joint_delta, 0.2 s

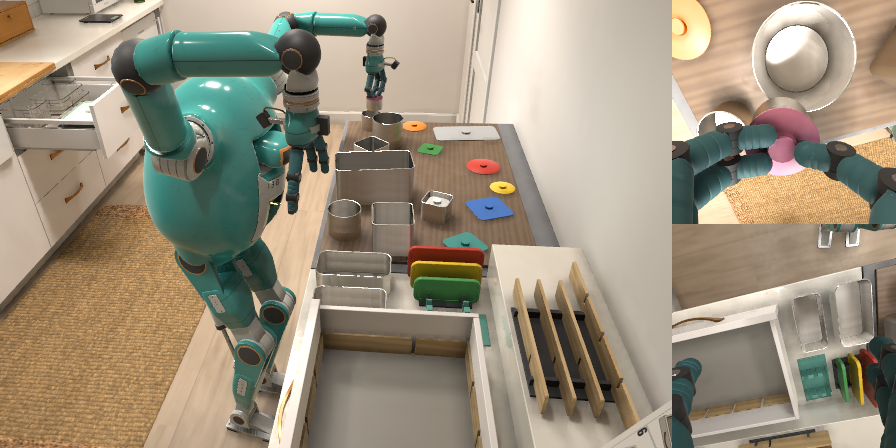R joints 2 146 9 81 -34 93 93, 385 -419 1239, 0 0 -100, 0 100 0, 126, tips 0 -75 146, 12 74 147, -12 74 147. L joints 119 126 -107 107 -79 91 -97, 285 561 1034, 0 0 -100, -18 -98 0, 13, tips 0 16 130, 12 -13 131, -12 -15 132. Torso joints 473. Base. Camera 695 -1242 1731, -25 80 -55, 96 28 -3

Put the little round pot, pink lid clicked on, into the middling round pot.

R499500500500500500500500 L471514493438491483436487t500490494i500509495m500510495 B500500500
